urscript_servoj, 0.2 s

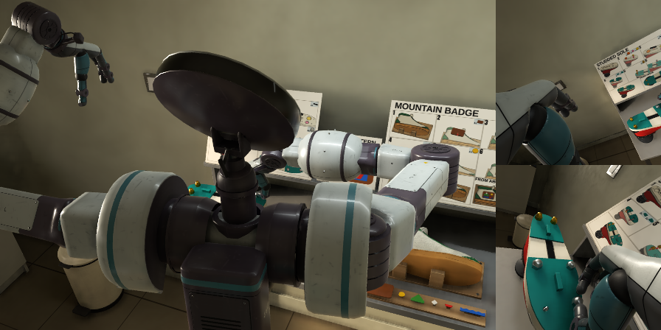R joints 84 25 -91 104 50 -58 45, 627 142 213, 0 0 -100, 73 68 0, 7, tips 22 38 133, 29 76 135, 9 56 92. L joints -3 90 57 114 93 -97 24, 454 521 682, 0 0 -100, -100 0 0, 119, tips 21 14 152, 30 -130 154, 6 -130 154. Torso joints 558. Base. Camera -634 -244 1216, 79 26 -56, 24 -97 -10
servoj([1.4730, 0.4320, -1.5898, 1.8208, 0.8641, -1.0158, 0.7922]) # right
rq_move(240) # right
set_thumb([0.022, 0.038, 0.133]) # right
set_index([0.029, 0.076, 0.135]) # right
set_middle([0.009, 0.056, 0.092]) # right
servoj([-0.0563, 1.5649, 0.9895, 1.9960, 1.6200, -1.6844, 0.4237]) # left
rq_move(0) # left
set_thumb([0.021, 0.014, 0.152]) # left
set_index([0.030, -0.130, 0.154]) # left
set_middle([0.006, -0.130, 0.154]) # left
set_torso([0.558])
set_base([0.000, 0.000, 0.0000])

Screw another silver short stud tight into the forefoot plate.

rq_move(255) # right
set_thumb([0.010, 0.045, 0.133]) # right
set_index([0.039, 0.070, 0.135]) # right
set_middle([0.009, 0.056, 0.091]) # right
set_base([0.000, 0.000, -0.0003])
